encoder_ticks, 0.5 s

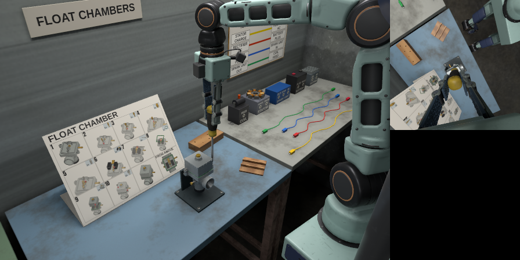R joints 21 8 48 92 -6 83 123, 419 152 302, 0 0 -100, -99 11 0, 31. Torso joints 283. Base. Camera -198 622 719, 71 -47 -52, -56 -82 -3
2292,2135,2590,3095,1985,2994,3447,31,283,0,0,2048

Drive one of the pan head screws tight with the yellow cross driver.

2351,2151,2664,3089,1967,3001,2718,21,283,0,0,2048
